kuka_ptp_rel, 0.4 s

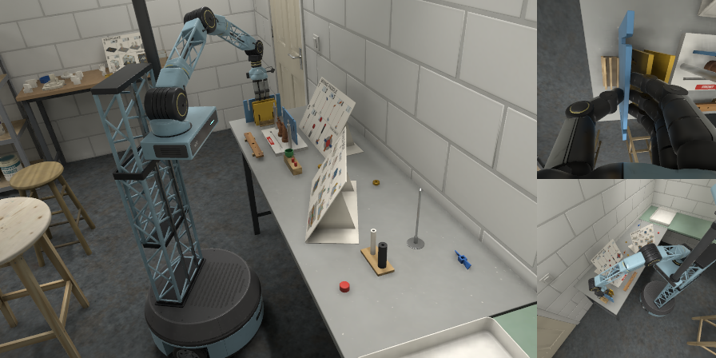R joints -89 60 -18 67 12 61 136, 232 799 143, 6 -12 -99, 45 -88 14, 2, tips 0 -15 176, 30 10 178, 0 11 178, -30 11 178. Torso joints 644. Base. Camera 855 -1483 1034, -23 82 -52, 97 21 -11

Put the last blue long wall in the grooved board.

PTP_REL {A1 0.65, A2 -1.76, A3 1.35, A4 0.08, A5 -1.80, A6 1.32, A7 0.92}
GRIP(0.0)
SET_torso({t1 1.0})
